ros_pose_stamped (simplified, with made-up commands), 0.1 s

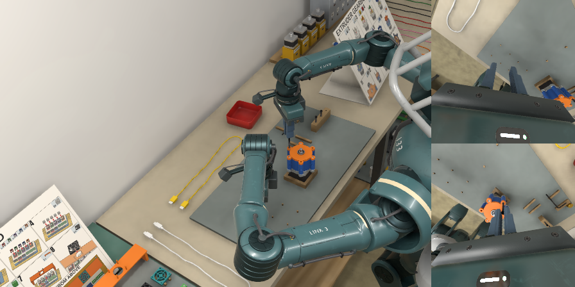R 461 22 177, -1 0 -100, 85 -53 -1, 7. L 376 265 144, 0 0 -100, 57 -82 0, 29. Base. Camera -209 940 1193, 54 -50 -68, -74 -66 -10
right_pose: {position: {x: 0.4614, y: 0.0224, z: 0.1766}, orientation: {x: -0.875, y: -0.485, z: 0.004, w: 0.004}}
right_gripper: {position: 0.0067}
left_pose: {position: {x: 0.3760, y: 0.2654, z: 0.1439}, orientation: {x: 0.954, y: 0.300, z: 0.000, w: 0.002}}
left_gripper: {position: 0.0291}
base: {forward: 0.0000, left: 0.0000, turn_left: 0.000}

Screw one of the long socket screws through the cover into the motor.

right_pose: {position: {x: 0.4613, y: 0.0218, z: 0.1563}, orientation: {x: -0.875, y: -0.484, z: 0.004, w: 0.004}}
right_gripper: {position: 0.0000}
